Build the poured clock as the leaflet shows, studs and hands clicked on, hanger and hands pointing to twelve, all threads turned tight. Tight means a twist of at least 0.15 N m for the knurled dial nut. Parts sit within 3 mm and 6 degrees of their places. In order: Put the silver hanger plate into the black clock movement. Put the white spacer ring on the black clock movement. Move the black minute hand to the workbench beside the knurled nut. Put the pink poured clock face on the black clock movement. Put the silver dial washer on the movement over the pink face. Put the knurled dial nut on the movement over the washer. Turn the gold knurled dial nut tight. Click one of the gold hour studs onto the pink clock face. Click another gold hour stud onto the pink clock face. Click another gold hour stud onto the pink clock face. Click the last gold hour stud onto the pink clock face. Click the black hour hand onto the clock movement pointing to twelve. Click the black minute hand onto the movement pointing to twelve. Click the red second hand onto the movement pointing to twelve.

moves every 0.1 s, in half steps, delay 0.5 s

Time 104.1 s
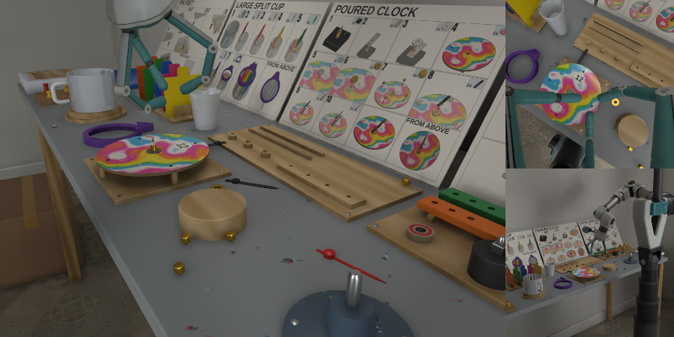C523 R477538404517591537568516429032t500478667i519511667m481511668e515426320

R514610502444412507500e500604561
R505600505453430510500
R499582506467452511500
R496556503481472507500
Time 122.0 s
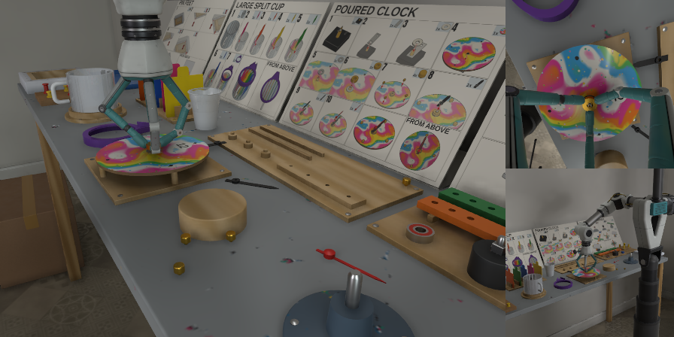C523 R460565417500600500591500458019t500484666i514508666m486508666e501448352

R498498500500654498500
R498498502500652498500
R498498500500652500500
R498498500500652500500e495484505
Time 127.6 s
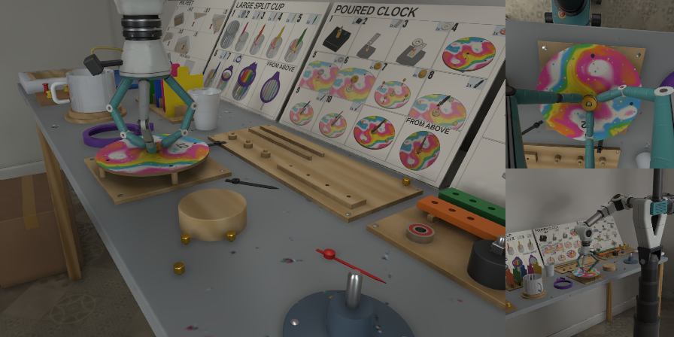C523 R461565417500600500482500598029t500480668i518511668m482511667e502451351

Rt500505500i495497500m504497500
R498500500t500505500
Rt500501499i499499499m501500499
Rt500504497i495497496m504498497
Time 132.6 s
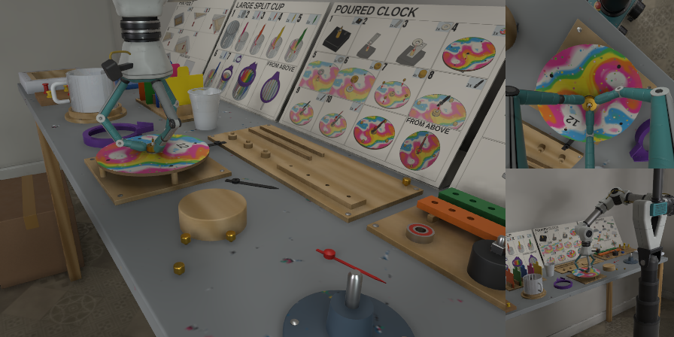C523 R460565417500600501436500577020t500483666i514508667m486508666e497440356

R496498501500348500500t500499500i501501500
R496498501500344500500
R496498501500344500500e505516495
R496500501500344500500i501500500m499500500
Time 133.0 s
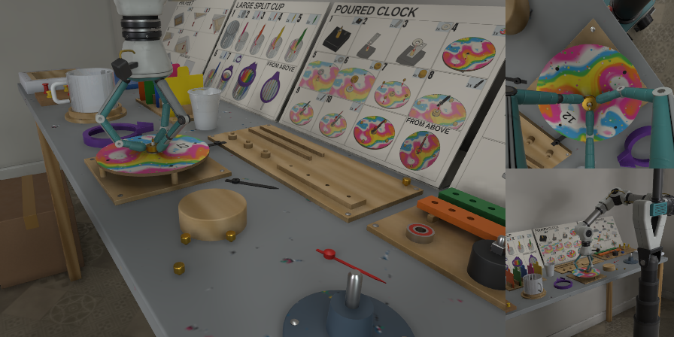C523 R460565417500600500419500559025t500481667i516510667m484509666e498441356

R498500500500344500500t500499501m499501501
R498498500500344500500
R498498500500344500500e505510493
R498498500500344500500
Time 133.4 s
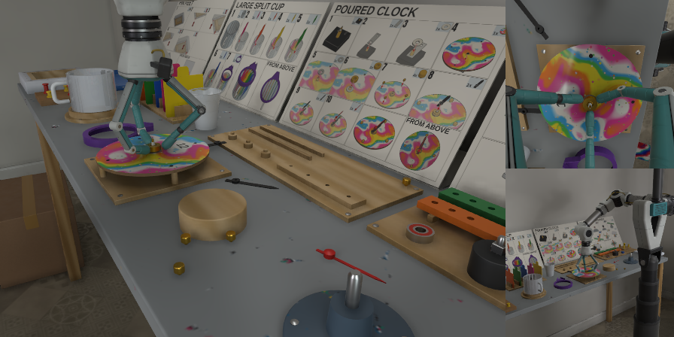C523 R460565417500600500403500475027t500480667i517510667m483510666e500444354

R498498500500344500500
R496498501500344500500
R498498500500344500500
R498498500500346500500
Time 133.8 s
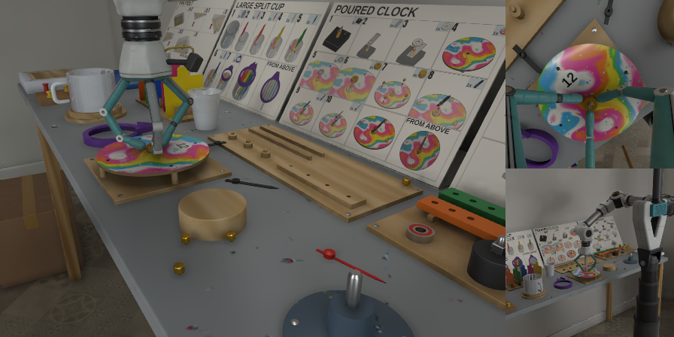C523 R460565417500600500452500412028t500479667i518510667m483511667e500447353

R498498500500344500500e503508495
R496498501500344500500
R496498501500344500500
R496498501500344500500
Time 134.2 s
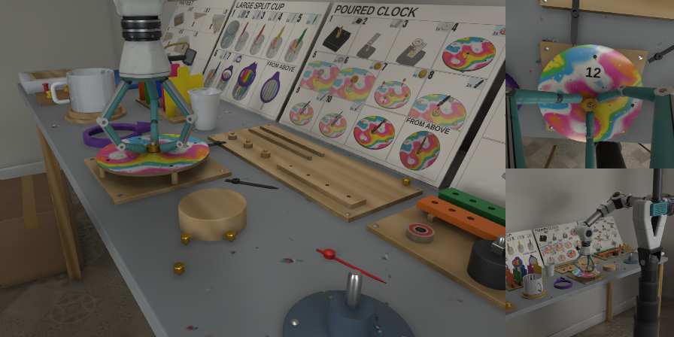C523 R460565417500600500532500405029t500479667i518510667m483511667e501448352

R498498500500344500500
R498498500500344500500e503506495
R498500500500344500500
R498498500500346500500
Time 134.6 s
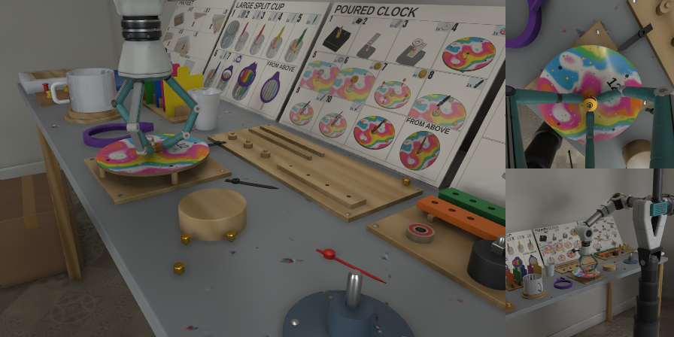C523 R460565417500600500591500459029t500479667i518510667m483511667e501449352

R498498500500346500500
R498498500500344500500
R498498500500344500500e500504500
R496498501500352500500
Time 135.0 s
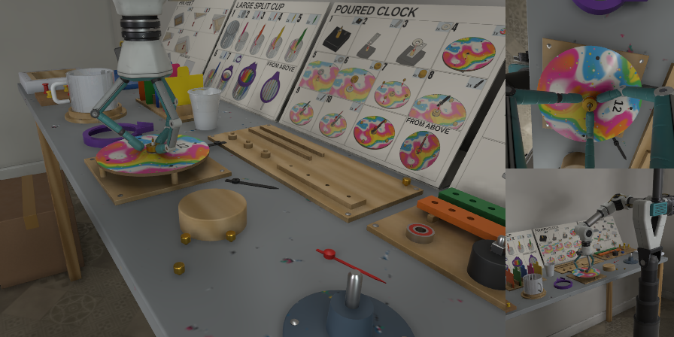C523 R460565417500600500592500538029t500479667i518510667m483511667e502450351

R498498500500390498500
R496498501500434498500
hold
hold
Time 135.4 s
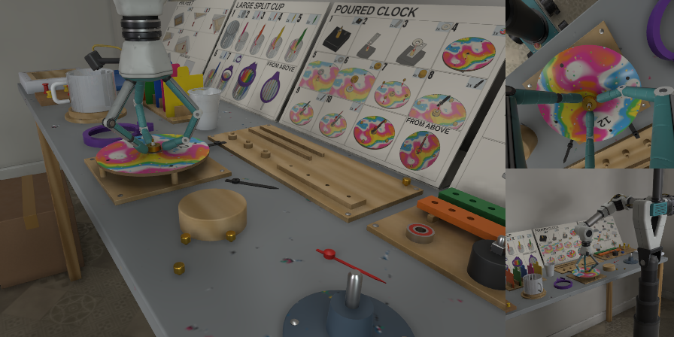C523 R460565417500600500535500594029t500479667i518510667m483511667e502451351

R498498500
hold
hold
hold
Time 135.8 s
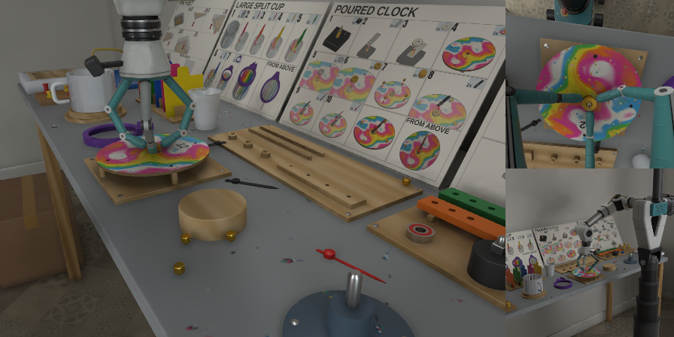C523 R460565417500600500479500598029t500479667i518510667m483511667e502451351

hold
Rt500505500i496498500m504497500
R498500500
Rt500501500i496498500m504497500
Rt500502498i498499498m502499498
Rt500507495i493496495m507496495
Rt500512493i489493493m511494493
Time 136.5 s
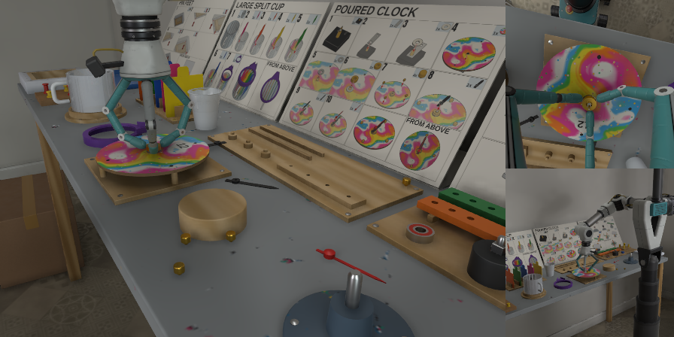C523 R460565417500600500477500597028t500480667i518510667m483511667e502451351

R496498501500512500500i488493493m512493493
R496498501500532500500t500511494i487493493
R496498501500564500500
R498498500500600500500t500510495
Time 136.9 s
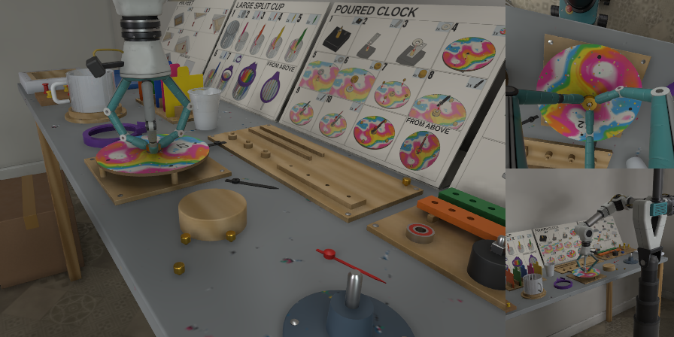C523 R461565417500600500477500597020t500483667i514508666m486508666e502451351

R498498500500626500500
R498498500500642500500e498496502
R498498500500650500500
R498498500500652500500
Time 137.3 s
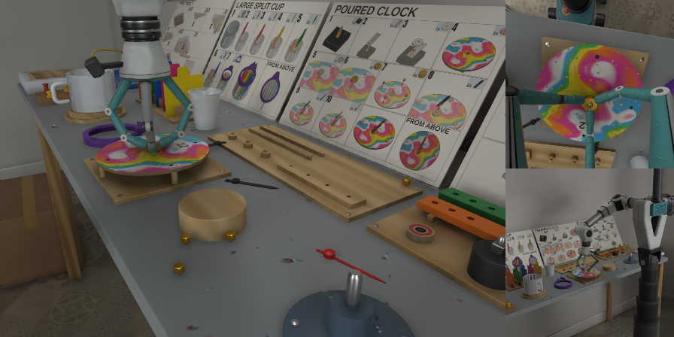C523 R460565417500600500490500599019t500484665i514507666m487509666e502451351

R498498500500654500500
R498498500500654500500e500494500
R498498500500654500500
R496498501500652500500
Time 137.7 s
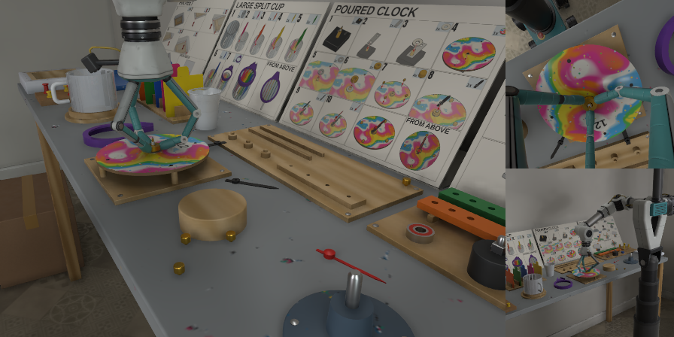C523 R460565417500600500556500583019t500484666i514507666m487509666e502451351

R496498501500652500500
R496498501500652500500t500509496i487495493m511491493e498490502
R496498501500654500500
R496498501500654500500
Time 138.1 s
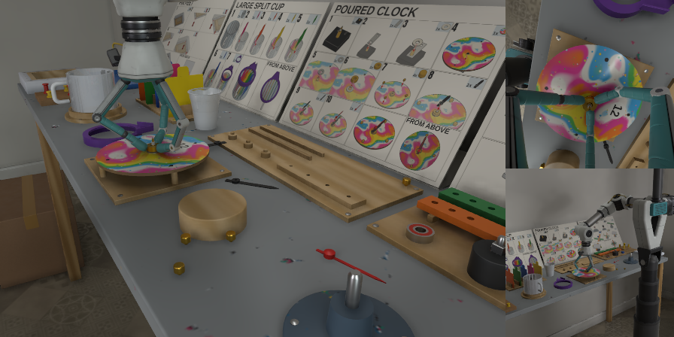C523 R461566417500600500596500527019t500484666i514507666m487509666e502450351

R496498501500654500500
R498498500500652500500
R498498500500652498500
R498498502500652498500e495490507
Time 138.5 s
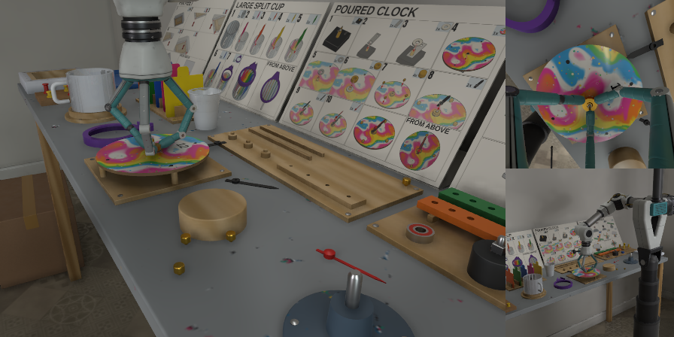C523 R461566417500600500581500441019t500484666i514507666m487509666e501449352

R498498502500654498500
R498498502500654500500t500508497i487496494m510491494
R496498501500654500500
R496498501500652500500t500508496e497490505
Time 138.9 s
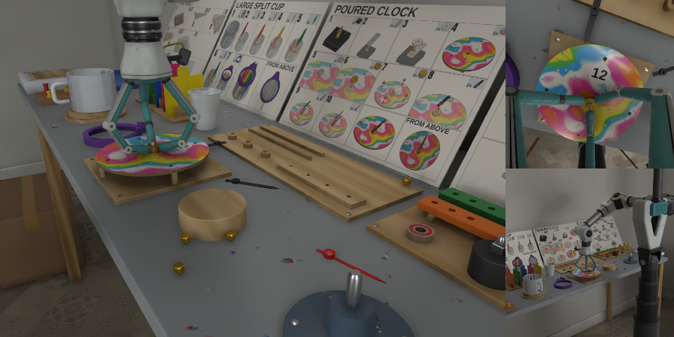C523 R460566417500600500514500401019t500484666i514508666m487509666e501448352

R496498501500652500500
R496498501500652500500t500507496i488495494m509492494
R498498500500654498500
R498500500500654498500e491486510
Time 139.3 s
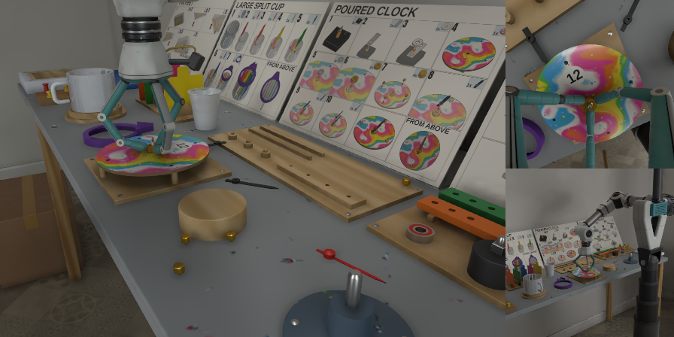C523 R461566417500600500438500422020t500484666i514508666m486509666e500446353

R498498500500654498500
R498498502500654500500
R498498502500628500500
R498498502500586500500
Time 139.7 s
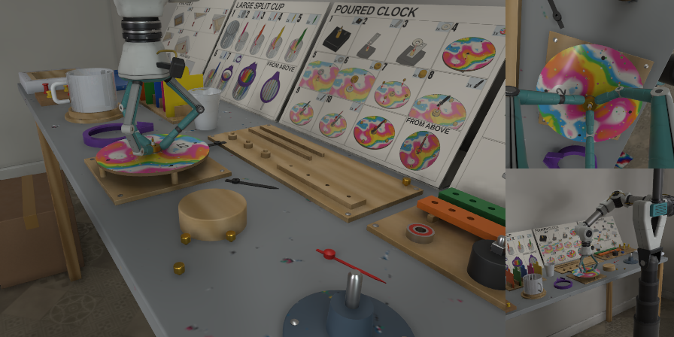C523 R460566417500600500402500480020t500484666i514508666m486508666e500445354

hold
hold
hold
hold
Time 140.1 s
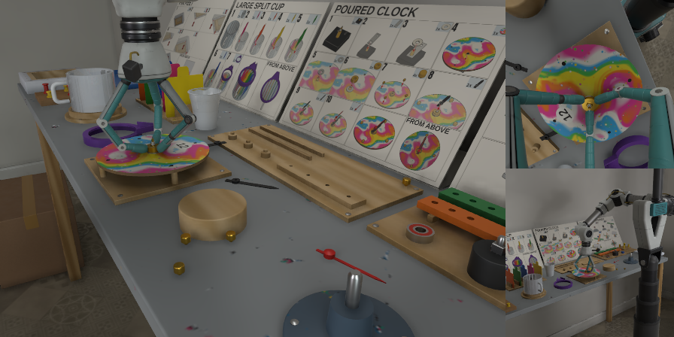C523 R460566417500600500423500564020t500484666i514508666m486508666e498442356

hold
R498498500500496500500t500504498i494498497m505496497
R498498500500492500500t500501500i499500500m501500500
R498498500500486500500t500499500i501500500m499500500
